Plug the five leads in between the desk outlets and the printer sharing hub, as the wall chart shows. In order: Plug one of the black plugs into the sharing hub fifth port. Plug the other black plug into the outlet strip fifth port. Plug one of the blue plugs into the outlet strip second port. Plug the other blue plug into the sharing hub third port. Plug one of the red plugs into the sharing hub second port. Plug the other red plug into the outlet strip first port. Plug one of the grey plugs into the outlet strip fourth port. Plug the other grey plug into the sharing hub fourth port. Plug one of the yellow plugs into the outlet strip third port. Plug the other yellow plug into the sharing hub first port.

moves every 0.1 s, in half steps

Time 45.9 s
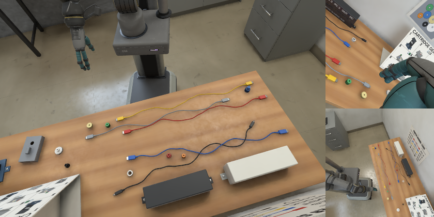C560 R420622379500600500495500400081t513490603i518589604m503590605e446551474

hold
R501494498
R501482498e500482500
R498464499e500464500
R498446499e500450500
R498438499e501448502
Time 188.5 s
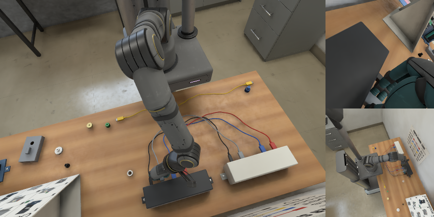C560 R484679277500600501402500480012t511524605i517548606m503550605e483569322

hold
R503500496
R499504494
hold
R499502494
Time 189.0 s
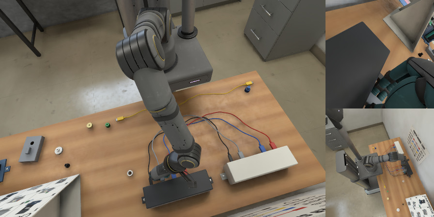C560 R484680277500600501402500480012t511525605i517548606m503550605e484569322

Rt504518494m500493497
hold
hold
Rt506527489i499481491m501490495
R501500496500502500500t507535483i499476487m501487494
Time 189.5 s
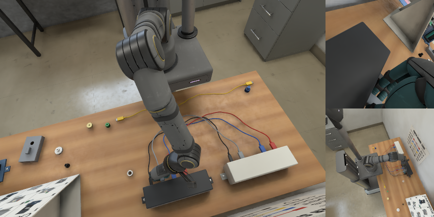C560 R484680277500600501402500480011t511525604i519548606m503550605e484569322

R503500494t507536482i498476487m501487493
R505500493498504498500
R508500491
R508500489
R509500485500502500500
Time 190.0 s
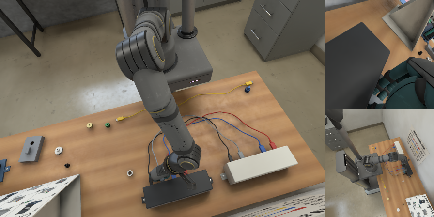C560 R484680276500600500401500483011t509526604i518548606m503550605e484570322

R511500484500502500500
R511500482t510535483i498476487m501486493
R510500481
R510500481
R508500481t509535482m501486494
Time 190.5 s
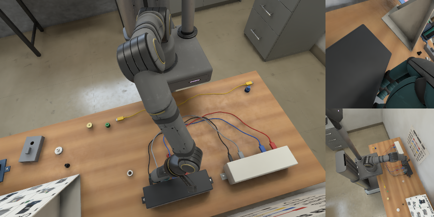C560 R484680275500600501401500484010t507527604i518548606m504551606e484571321

R508500481
R504500487
R504500487
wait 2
R505500493498496498500t512530486i498479489m499488494
R504498499498492498500t511527489i498482491m499489495
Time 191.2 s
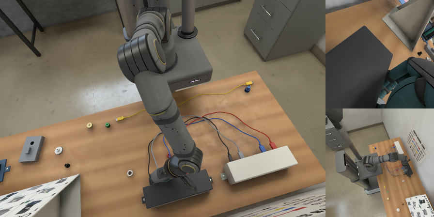C560 R484680274500600501401500484010t505527604i518548606m505551606e484571321

R505498507500490498500t511524490i499483492m499490495
R503498515500490498500t510523491i498484493m499491496
R501500514t508522492i499485493m499492496
R498500512t505521493i501484494m500494498
Rt502520493i497485494
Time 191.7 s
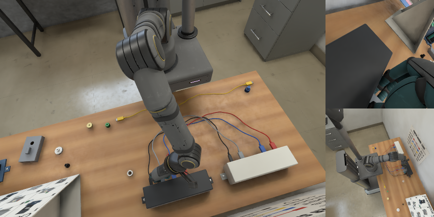C560 R485680276501600500402501479012t512526604i519549606m503550605e484569322

Rt501520493m501495498
Rt500519493
R499500504
R500500498t499519494
R501500492t499514496i500488496m500496499
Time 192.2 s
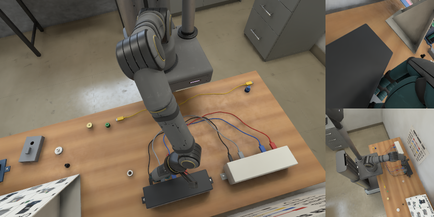C560 R485680276501600500402501479012t511526604i517550606m504550605e484569322

R501498492t500505499i500496499m500499500
Rt502500500i500501500m500501500
Rt502499500i500501500
R501500496t502498500i500502500m500502500
Rt501498500i500502500m500502500
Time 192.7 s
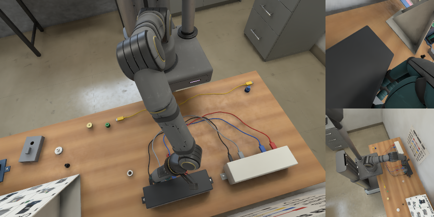C560 R485679275501600501402501479016t511523605i517552606m504552606e484569322

Rt501495499i499507499m500505499
Ri500510498m500506499
Rt501497500
Ri501504499
hold
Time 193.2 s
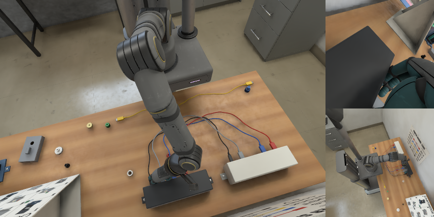C560 R485680275501600501402501479029t513519604i518561604m504559605e484570322

Rt500501500i501499501
R500498500
R500486502i500498501
R499474506t500498500i500500501m500502500
R495462515i500501500
R491462525
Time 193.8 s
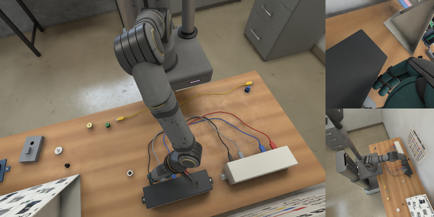C560 R485675276501600500402501479030t512518604i518561606m504561605e483566323

R494472521i500500499
hold
R499496504
hold
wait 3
R503510492500498500500t500502500
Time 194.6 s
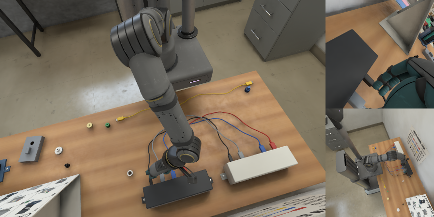C560 R484672279501600501402501479031t512518604i518561605m504561605e483562325

R504520487500494500500t501506499i500497500m500498500
R504530487t500501500i500500501m500499500
R501532492t501507499i500496500m500497500
R501528496t500499500i500499500m500499500
R500522500
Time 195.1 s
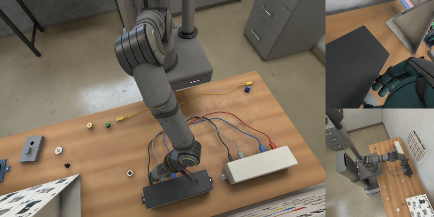C560 R485678277501600501403501476023t513523604i518558605m504558605e484567323

R500514500i500501500
Rt500498501
hold
Rt500502500i500497500m500498500
Rt500506500i500495500m500495500
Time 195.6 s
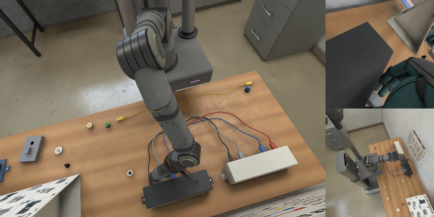C560 R485680277501600501403501476026t513520605i518558605m504558605e484569322

Ri500495500
Rt500505500i500495500m500495500
Rt500504500i500495500m500495500
Rt500502500i500495500m500495500
Rt500503499i500498499m500499499
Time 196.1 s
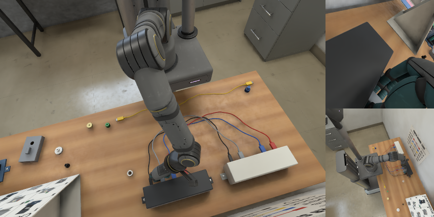C560 R485680277501600501403501476014t513525605i518552606m504552606e484569322

Rt501510497i499494498m500498499
Rt501517494i499491496m500497498
Rt501518494i499489496m500495498
R498498500i500488496m500494498
hold
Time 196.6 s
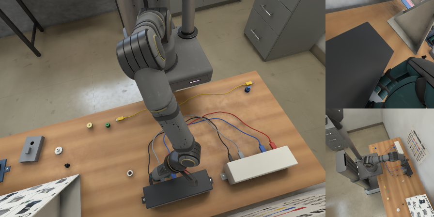C560 R485680277501600501403501476012t513527604i518551605m504552605e484569322

hold
hold
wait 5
R500498500500502500500t503526489i498483493m500491496
R500498498500504500500t505534482i498478489m500488494
R502498498500506500500i499477489
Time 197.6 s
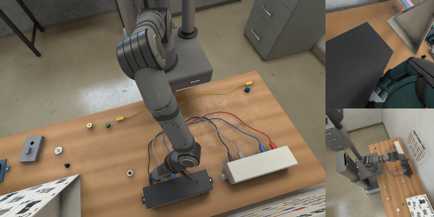C560 R485680277501600501403501477011t513527604i517551605m503551605e484569322

R502498498500506500500t505535482m501487494
R503498496500508500500i499477489
R503498492500508500500
R504500491500508500500
R506500489500506500500
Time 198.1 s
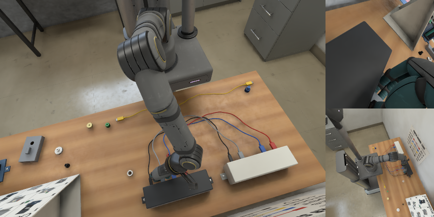C560 R485680276500600501401501483011t512528604i518551605m503551605e484570322

R506498487
R505498485
hold
R503498486
R503498486
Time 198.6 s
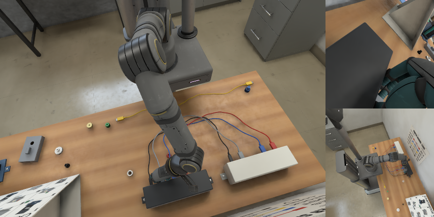C560 R485680275500600501401500485011t510528604i518551605m503552606e484571321

Rt509534481m501485492
R502498488
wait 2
R501498492498496500500t510528487i498481492m500488495
R501498496498494500500t510523490i499484493m500490495
R498498502498492500500t509520492i496486494m500491496
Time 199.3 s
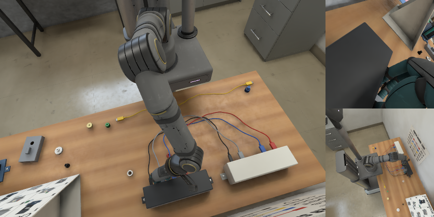C560 R485680276500600501401500483011t511527604i523550605m504552605e484571321

R497498506498490500500t507518493i494488495
R497498508t507517494i497489496m500493497
Rt507515495i499491497
Rt505515496m500494498
Rt504514496i499492497m500495498
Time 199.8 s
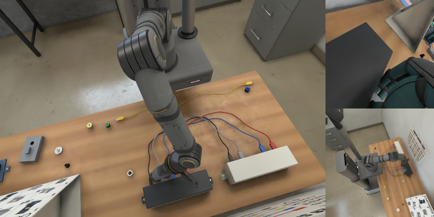C560 R485680276500600500402500479012t514526605i518551605m504551605e484569322

Rt503514496
Rt502510497i500494498m500497498
R498500500t501504499i500498499m500499499
R499500496t500499500i500501500m500501500
Rt500499500i500501500m500501500
R501496496
R500486500t501500500i500501500m500501500
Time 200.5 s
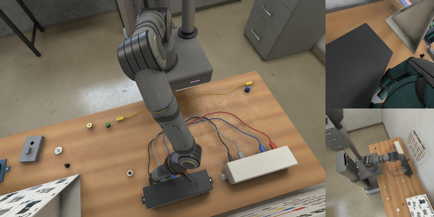C560 R485680276500600500402500479016t514524605i518552605m504552605e484569322

R500468502t501498500i500503500m500503500
R496442513t500492499i500508500m500508500
R494420523t499499499i500503500m500502500
R490416531t499496500i500506500m500505500
R490428531t499498500
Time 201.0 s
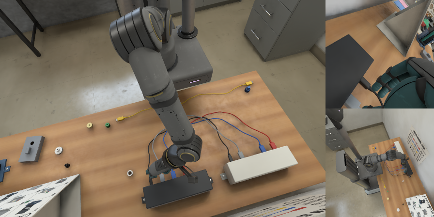C560 R484667279500600500402500479025t514520604i518558605m504558605e482559328

R494454521
Rt499499500
R500494502
hold
hold
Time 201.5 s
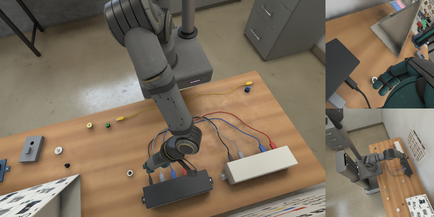C560 R483662282500600500402500479031t513517605i518561605m504561605e482554331

R517490519500492500500t500503500i500499500
R538480539500484500500t500507499i500496500m500498500
R561468564500474500500t500501500i500499500m499500500
R575462579500468500500t500504499i500497499m500498499
R583458589500464500500t500499500i500499500m500498500
